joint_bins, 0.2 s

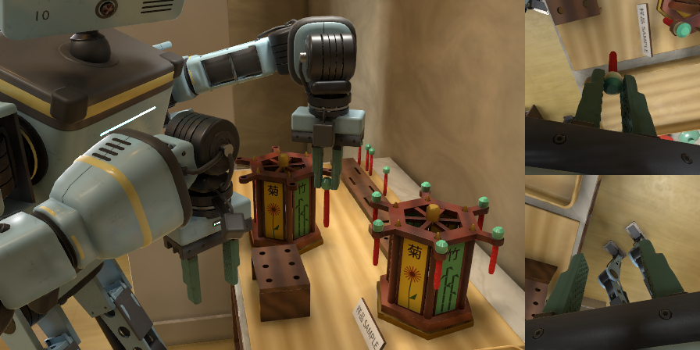R joints 109 51 -76 121 96 -102 99, 411 -218 265, 0 0 -100, -48 -88 0, 52. L joints 126 14 -90 81 -76 96 -19, 508 32 327, 0 0 -100, 100 5 0, 18. Torso joints 452. Base. Camera 692 -734 683, -34 85 -40, 93 35 -3

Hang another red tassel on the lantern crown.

128 128 128 128 128 128 128 120 132 155 133 162 133 132 137 30 128 128 128 128
